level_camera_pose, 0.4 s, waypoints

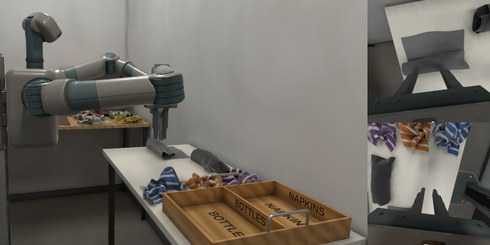R -88 287 1432, 0 100 0, -92 0 -39, 26. L -118 362 1789, 0 100 1, 40 1 -92, 70. Base. Camera 445, 1 16 99, 100 -4 0
R478572608500600500408500461026 L471591697500600501540501408070 B500500500

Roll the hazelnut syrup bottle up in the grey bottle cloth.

L468593696500600501540501408070
